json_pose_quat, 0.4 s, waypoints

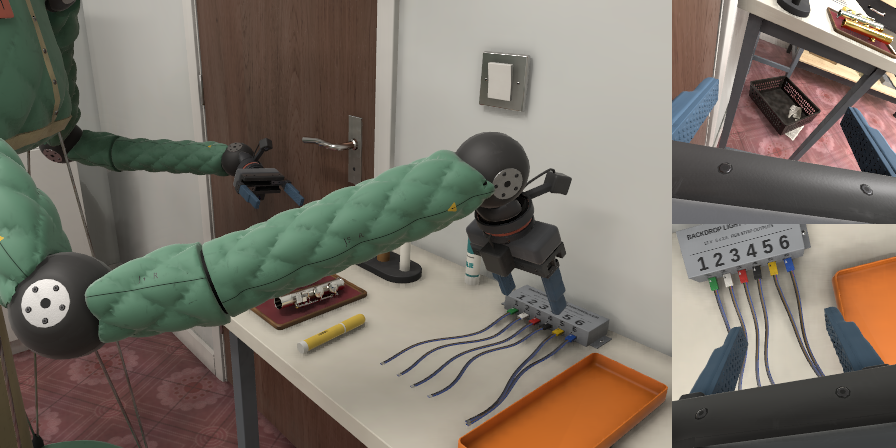R 976 -220 947, 37 26 -89, 68 -73 7, 70. L 510 331 872, 64 -72 -26, -71 -68 16, 110. Camera 803 -965 1328, -11 93 -36, 99 12 0
{"right": {"position": [0.976, -0.220, 0.947], "rotation": [0.052, -0.901, -0.367, -0.227], "gripper": 0.070}, "left": {"position": [0.510, 0.331, 0.872], "rotation": [0.294, 0.748, -0.266, 0.532], "gripper": 0.110}}

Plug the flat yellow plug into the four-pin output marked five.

{"right": {"position": [0.962, -0.236, 0.963], "rotation": [0.082, -0.859, -0.349, -0.365]}, "left": {"position": [0.511, 0.331, 0.872]}}
